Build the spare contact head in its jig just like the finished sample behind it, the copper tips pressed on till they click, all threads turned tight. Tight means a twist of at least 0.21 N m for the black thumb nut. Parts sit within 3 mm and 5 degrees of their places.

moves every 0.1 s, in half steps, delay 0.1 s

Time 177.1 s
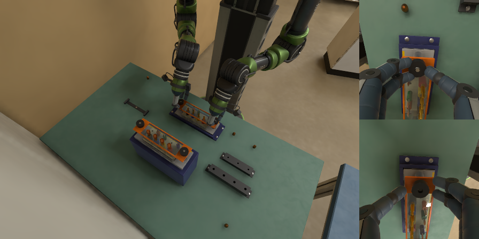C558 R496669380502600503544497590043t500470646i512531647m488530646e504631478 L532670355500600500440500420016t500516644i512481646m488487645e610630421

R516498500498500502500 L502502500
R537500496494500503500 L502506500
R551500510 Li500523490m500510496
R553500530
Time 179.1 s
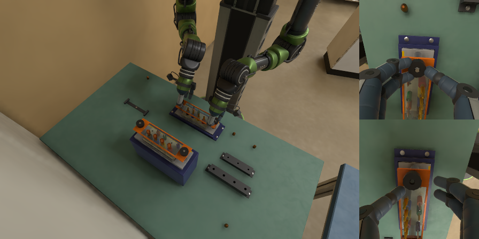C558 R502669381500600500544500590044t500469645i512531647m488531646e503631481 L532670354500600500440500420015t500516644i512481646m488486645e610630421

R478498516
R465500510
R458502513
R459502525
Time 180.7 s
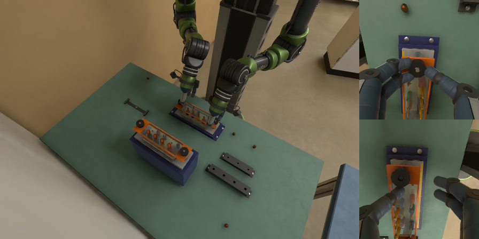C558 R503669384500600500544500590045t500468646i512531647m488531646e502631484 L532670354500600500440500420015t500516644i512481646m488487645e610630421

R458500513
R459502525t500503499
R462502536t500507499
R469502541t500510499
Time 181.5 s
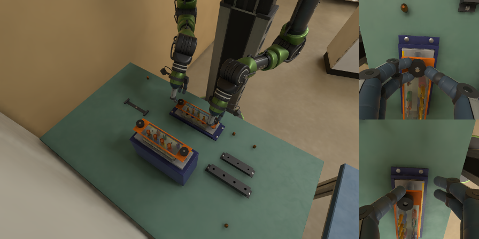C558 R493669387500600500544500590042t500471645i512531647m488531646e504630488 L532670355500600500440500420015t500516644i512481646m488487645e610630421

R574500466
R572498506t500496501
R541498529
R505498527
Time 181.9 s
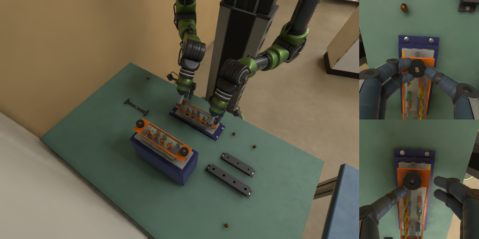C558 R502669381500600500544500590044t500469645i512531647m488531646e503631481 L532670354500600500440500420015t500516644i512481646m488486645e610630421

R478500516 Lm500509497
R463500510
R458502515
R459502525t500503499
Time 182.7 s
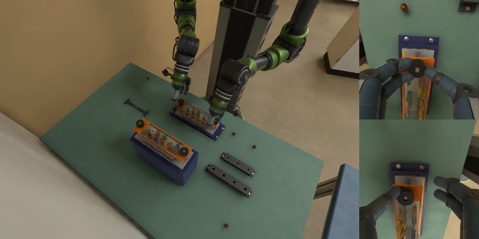C558 R494669388500600500544500590048t500465646i512531647m488531646e504630489 L532670354500600500440500420015t500516644i512481646m488486645e610630421

R510498445t500504499
R551500437t500498500
R574500466
R572498508t500497501
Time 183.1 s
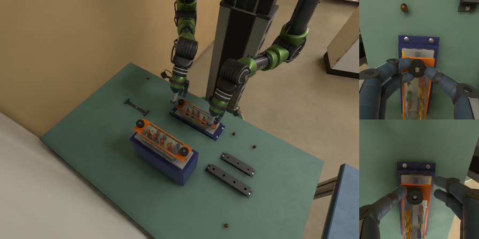C558 R497669381500600500544500590043t500471645i512531647m488531646e503631480 L532670354500600500440500420015t500516644i512481646m488486645e610630421

R541498529
R505498527
R478500516
R465500510
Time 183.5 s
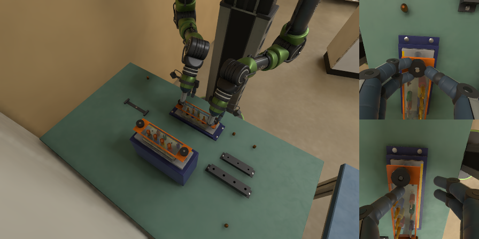C558 R504669384500600500544500590045t500469646i512531647m488531646e502631483 L532670354500600500440500420015t500516644i512481646m488486645e610630421

R460502516
R459502525t500503499
R462502536 Lt500480492i500525489
R467502541t500510498
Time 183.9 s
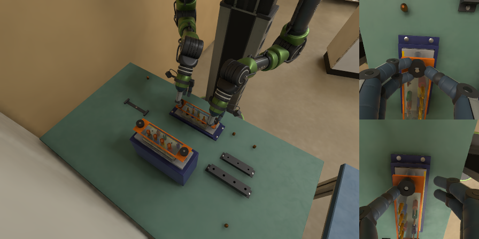C558 R497669385500600500544500590053t500461646i512531647m488531646e503630487 L532670354500600500440500420015t500516644i512481646m488486645e610630421

R474500515t500511498
R478500477t500510498
R484498460t500504500
R490500467t500499501
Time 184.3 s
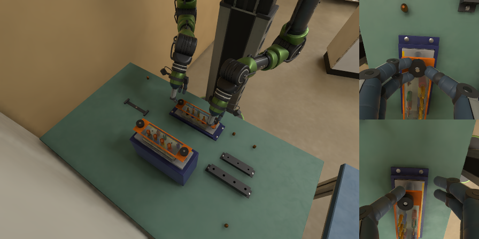C558 R493669387500600500544500590043t500471644i512531647m488531646e504630488 L532670355500600500440500420016t500516644i512481646m488487645e610630421

Rt500497501
hold
Rt500498500
hold
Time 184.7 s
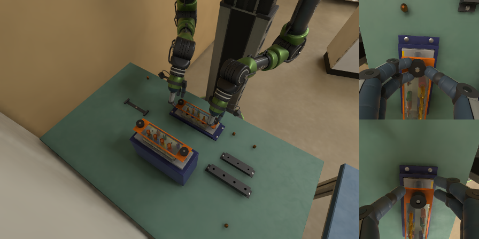C558 R492669383500600500544500590044t500470645i512531647m488531646e504631483 L532670354500600500440500420015t500516644i512481646m488487645e610630421

hold
hold
R504500500
hold
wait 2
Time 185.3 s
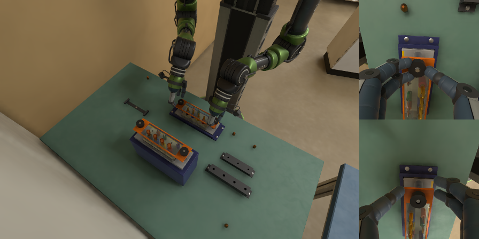C558 R492669383500600500544500590045t500468645i512531647m488531646e504631483 L532670354500600500440500420015t500516644i512481646m488487645e610630421

R538498482
R570498472
R582498489
R568500518
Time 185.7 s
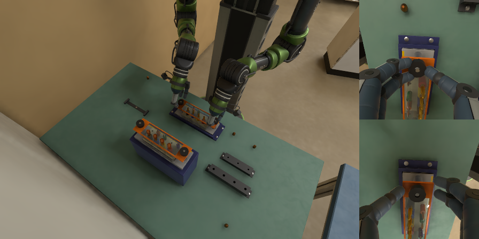C558 R496669381500600500544500590045t500468645i512531647m488531646e503631481 L532670354500600500440500420015t500516644i512481646m488487645e610630421

R531500530
R495500524
R472500513
R463500510
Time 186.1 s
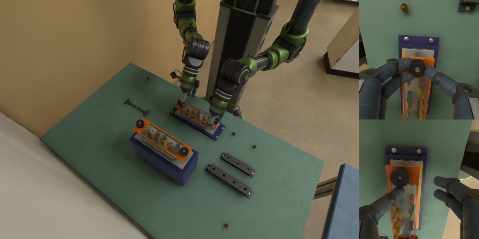C558 R504669384500600500544500590045t500468645i512531647m488531646e502631483 L532670354500600500440500420015t500516644i512481646m488487645e610630421

R460500518
R461502528t500504500
R463502538t500508500
R470502537t500511499
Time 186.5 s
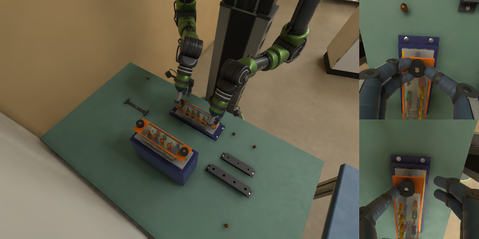C558 R497669385500600500544500590053t500460646i512531647m488531646e503630487 L532670354500600500440500420015t500516644i512481646m488486645e610630421

R473500505t500513499
R486500466t500511498
R523498442t500504499
R561500443t500498500
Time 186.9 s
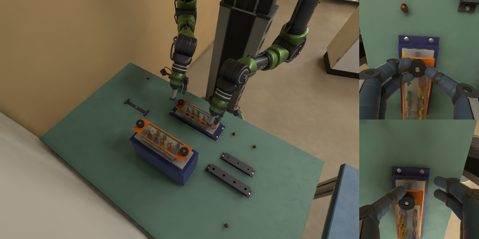C558 R493669387500600500544500590042t500472645i512531647m488531646e504630487 L532670354500600500440500420016t500516644i512481646m488487645e610630421

R577500479t500495501
R567500516
R531498530
R495498524
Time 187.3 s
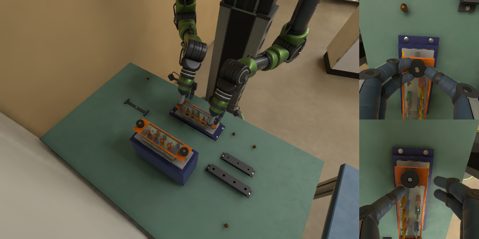C558 R504669382500600500544500590045t500469646i512531647m488531646e502631482 L532670354500600500440500420015t500516644i512481646m488486645e610630421

R470500513 L502506502
R461500510 Lt500480491i500525488m500508498
R458500517
R461502528
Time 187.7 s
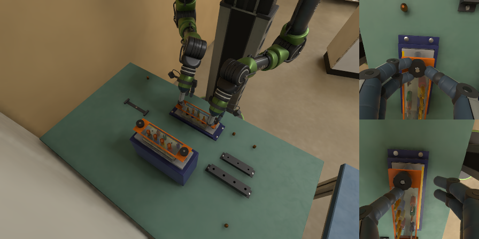C558 R501669384501600499544500590048t500465646i512531647m488531646e503630484 L532670354500600500440500420015t500516644i512481645m488486646e610630421

R463502538t500507499
R470502537t500510498
R475500505t500512498
R486500466t500510498
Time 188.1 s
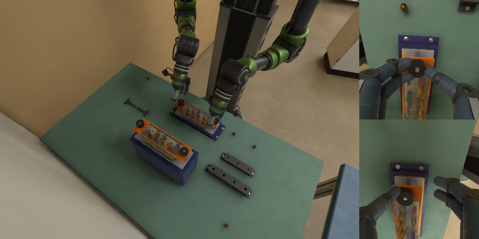C558 R494669388500600500544500590048t500466645i512531647m488531646e504630489 L532670354500600500440500420015t500516644i512481645m488486646e610630421

R523498442t500504500
R561500443t500498501
R577500479t500496501
R565500516
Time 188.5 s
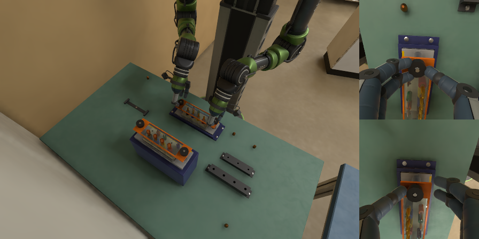C558 R497669381500600500544500590042t500471645i512531647m488531646e503631482 L532670354500600500440500420015t500516644i512481645m488486646e610630421

R529498529
R495498524
R472500515
R463500510
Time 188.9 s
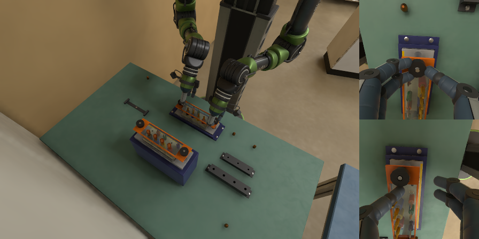C558 R504669384500600500544500590045t500469645i512531647m488531646e502631483 L532670354500600500440500420015t500516644i512481645m488487646e610630421

R460500518
R459502527
R463502538t500507499
R470502537t500511499
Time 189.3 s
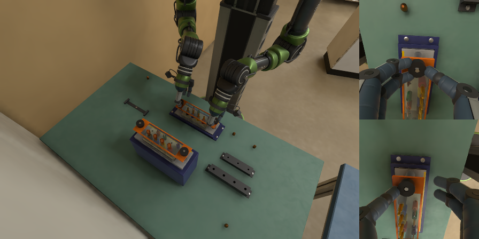C558 R498669385500600499544500590053t500461646i512531647m488531646e503630486 L532670354500600500440500420015t500516644i512481645m488486646e610630421

R475500505t500512499
R486500466t500511499
R523500442t500506499
R561500445t500499500
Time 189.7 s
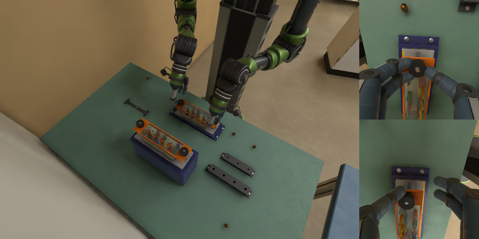C558 R493669385500600500544500590041t500472645i512531647m488531646e504630484 L532670354500600500440500420015t500516644i512481645m488487646e610630421

R575500480t500496501
R565500516t500496501
R529498529t500497500
R495498524
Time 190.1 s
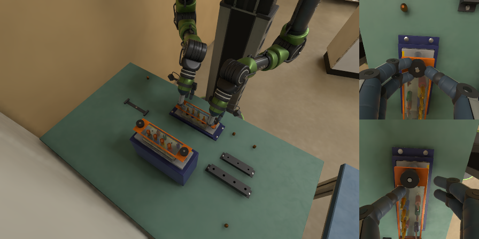C558 R503670381500600500544500590044t500470646i512531647m488531646e502631481 L532670354500600500440500420015t500516644i512481645m488486646e610630421

R472500513
R463500510
R460500516
R461502528t500504500
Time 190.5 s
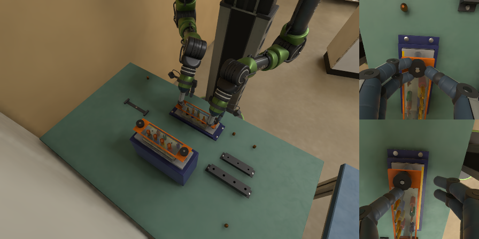C558 R501669384501600500544500590049t500465646i512531647m488531646e503630484 L532670354499600500440500420015t500516644i512481645m488486646e610630421

R463502538t500508500
R468502537t500511499
R473500505t500512499
R486500466t500511498
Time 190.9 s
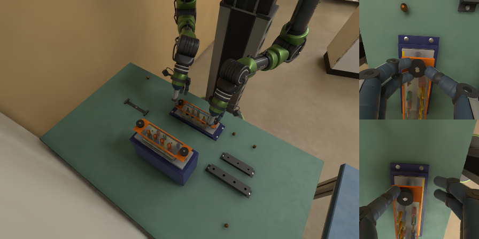C558 R495670388500600500544500590050t500464646i512531647m488531646e504630489 L532670354500600500440500420015t500516644i512481645m488486646e610630421

R523500442t500504499
R561500445t500498500
R577500481t500496501
R567498516t500496501
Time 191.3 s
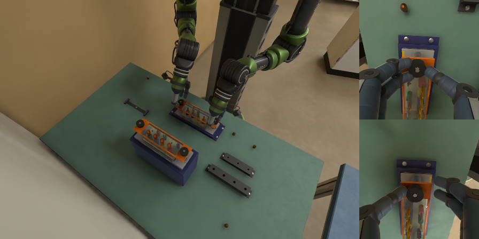C558 R497670381500600500544500590042t500472645i512531647m488531646e503631482 L532670354500600500440500420015t500516644i512481645m488486646e610630421

R531498530
R495498524t500499500
R470500513
R461500510
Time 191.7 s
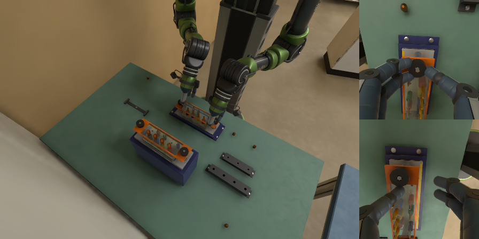C558 R504670384500600500544500590045t500468646i512531647m488531646e502631484 L532670354500600500440500420015t500516644i512481645m488487646e610630421

R458500515
R461502528
R463502538t500507499
R470502537t500510499
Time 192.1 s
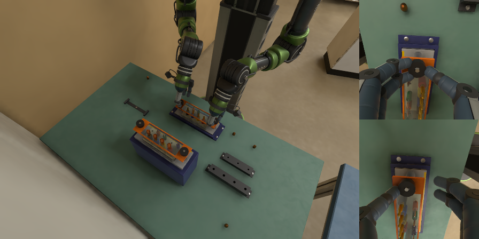C558 R498669385500600500544500590053t500461646i512531647m488531646e503630486 L532670354500600500440500420015t500516644i512481645m488486646e610630421

R475500505t500512498
R479500469t500510498
R486498460t500505499
R493500473t500498501
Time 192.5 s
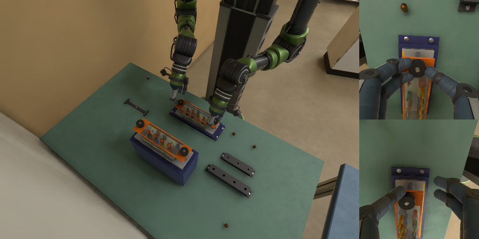C558 R493670387500600500544500590042t500471645i512531647m488531646e504630487 L532670355500600500440500420015t500516644i512481645m488487646e610630421

R497500490t500496501
hold
hold
hold
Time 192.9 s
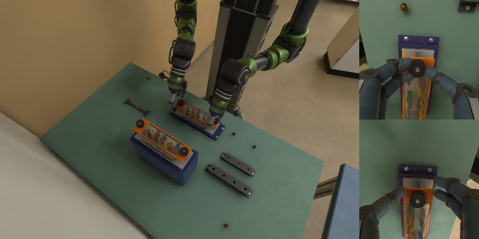C558 R492670383500600500544500590044t500469645i512531647m488531646e504631483 L532670354500600500440500420015t500516644i512481645m488487646e610630421

R536500482
R570500472
R582500489
R568500520
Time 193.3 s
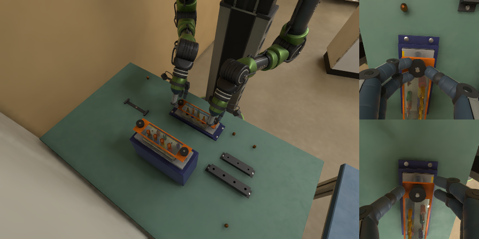C558 R498670381500600500544500590045t500469645i512531647m488531646e503631480 L532670354500600500440500420015t500516644i512481645m488486646e610630421

R531498530
R495498524
R470500513
R463500510
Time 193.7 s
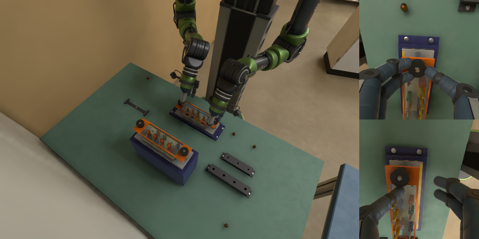C558 R503670384500600500544500590045t500469645i512531647m488531646e502630484 L532670354500600500440500420015t500516644i512481645m488487646e610630421

R460500518
R461502528
R463502538t500508499
R468502537t500510499
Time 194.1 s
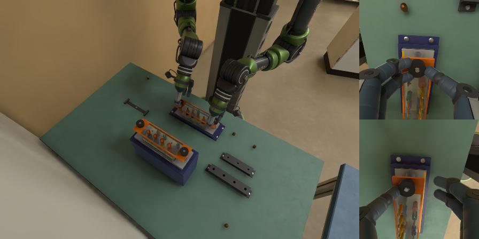C558 R498670385500600500544500590053t500461646i512531647m488531646e503630486 L532670354500600500440500420015t500516644i512481645m488486646e610630421

R473500505t500512499
R486500466t500511499
R523500442t500502500
R561500443t500497500
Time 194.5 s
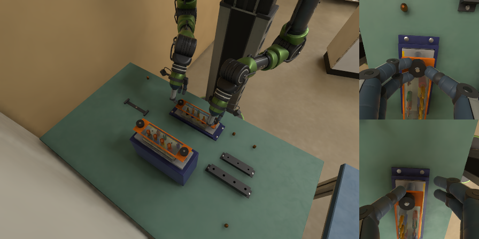C558 R493670385500600500544500590041t500472645i512531647m488531646e504630484 L532670355500600500440500420015t500516644i512481645m488487646e610630421

R577500479
R567498516
R531498530
R495500524
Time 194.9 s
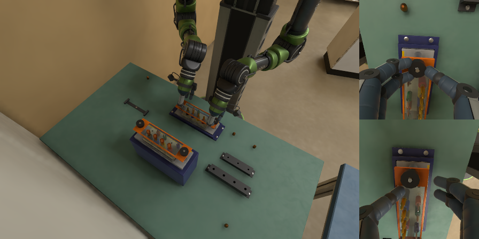C558 R503670381500600500544500590045t500469645i512531647m488531646e502631481 L532670354500600500440500420015t500516644i512481645m488486646e610630421

R470500515
R461500510
R458500517
R454502529
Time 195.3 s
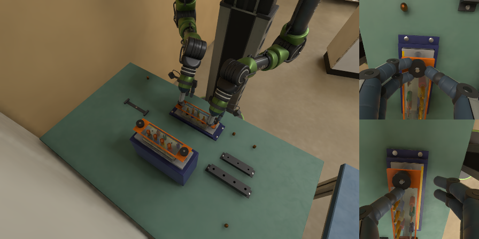C558 R502670384501600499544500590046t500468645i512531647m488531646e503630484 L532670354499600500440500420015t500516644i512482645m488486646e610630421

R457502539t500504500 Lm500509497
R461502540502504502500t500509500
R471500507t500512499
R482500468t500510499
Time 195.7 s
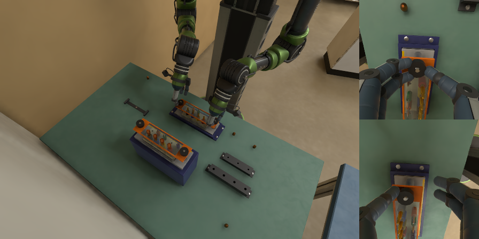C558 R495670388500600500544500590051t500463646i512531647m488531646e504630489 L532670354500600500440500420015t500516644i512481645m488486646e610630421

R502498446t500503499
R522498448t500498500
R526498467
hold
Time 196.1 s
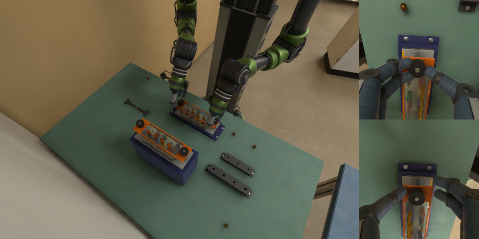C558 R494670382500600500545500590043t500471645i512531647m488531646e504631482 L532670354500600500440500420015t500516644i512481645m488486646e610630421

hold
Rt500499500
hold
hold
R500498500500486500500t500505500i500495500m500495500
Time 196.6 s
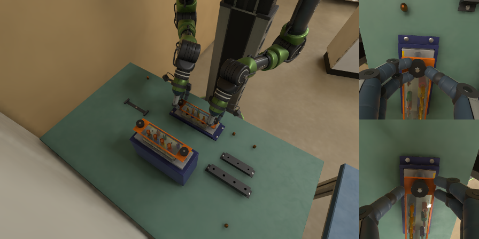C558 R496670380500600500545500590045t500469645i512531647m488531646e503631480 L532670354500600500440500420015t500516644i512481645m488487646e610630421

R500498500500472500500
R500498500500466500500t500505500i500495500m500495500
R502500500500468500500t500501500i500499500m500499500
Rt500506499i500495499m500496499
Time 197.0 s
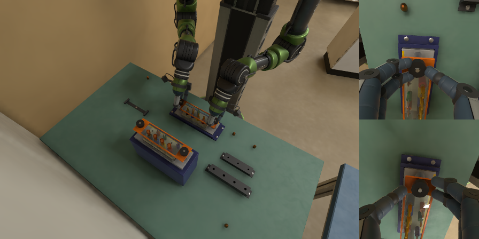C558 R496670380500600500532500595035t500474645i512526647m488526646e504631481 L532670355500600500440500420015t500516644i512481645m488487646e610630421

R502500500t500502500i500498500m500498500
R502498500498496500500t500505499i500496499m500496499
Rt500499501i500500501m500500501
hold
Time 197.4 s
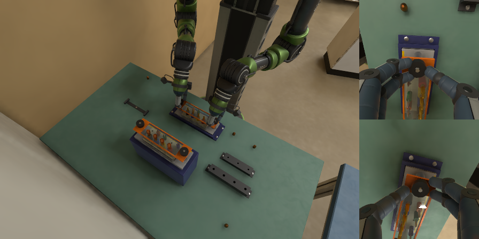C558 R496670380500600500525500597030t500477645i512523646m488523646e504631481 L532670354500600500440500420015t500516644i512481645m488487646e610630421

R500500500
Rt500505500i500494500m500495500
hold
Rt500506500i500494500m500494500
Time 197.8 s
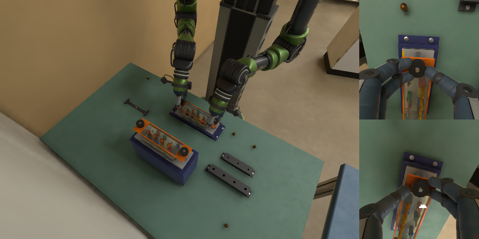C558 R496670380500600499525501597026t500478646i512521647m488522647e504631481 L532670354500600500440500420015t500516644i512481645m488487646e610630421

Rt500505500i500499500m500495500
Rt500500499m500495500
Rt500506498i500494498m500496499
Rt500514494i500486495m500490496
Rt500518492i500484494m500487494
R500498500500514500500
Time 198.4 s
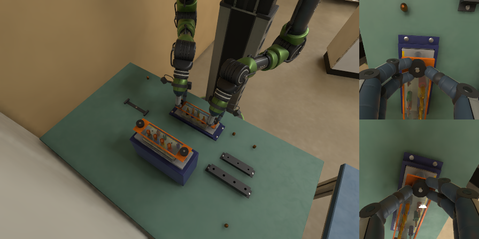C558 R496670380500600500525500597019t500482645i512518647m488517647e504631481 L532670354500600500440500420015t500516644i512481645m488487646e610630421

R500498502500538500500t500517493
R500498502500560500500t500519492i500483494m500485494
R500498502500574500500t500521490i500482493m500483493
R502498502500580500500t500523489i500482492m500481492
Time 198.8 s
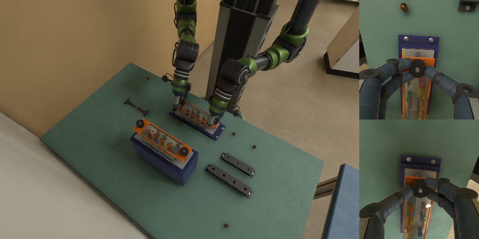C558 R496670380500600500545500589017t500483645i512516646m488518646e504631480 L532670354500600500440500420015t500516644i512481645m488487646e610630421

R502498500500582500500i500483493m500480492
R502498500500582502500i500484494
R504496500500582502500i500485494
R504496500500574502500
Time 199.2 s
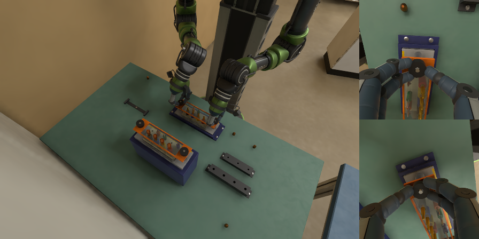C558 R495670380500600500583500556015t500483644i512514646m488518646e503631474 L532670354500600500440500420015t500516644i512481645m488487646e610630421

R504496498500558500500
R504496498500542500500
R504496498500534500500
R502496498500530500500
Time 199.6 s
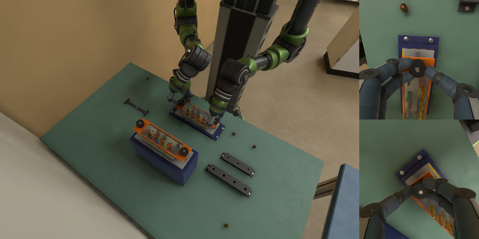C558 R495670380500600500594500533015t500483644i512514646m488518646e504631470 L532670354500600500440500420015t500516644i512481645m488487646e610630421

R502500500500492500500 L502500500500500500500
hold
hold
L502500502
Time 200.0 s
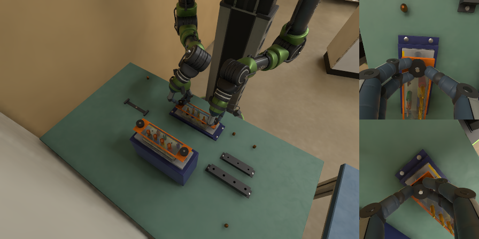C558 R495670380500600500594500534015t500483644i512514646m488518646e504631470 L532670354500600500440500420015t500516644i512481645m488486646e610630421

hold
R502498500t500511496i500493498m500489497 Lt500490496i500513495m500505498
Rt500499500i500499500m500499500 L502498502t500499500i500501500m500501500
R502496500t500498500i500501500m500501500 Lt500501500i500499500m500498500
Rt500498500i500503500m500502500 Lt500502500i500498500m500497500
R500486502t500497500i500504500m500503500 L502486500t500503500i500497500m500495500
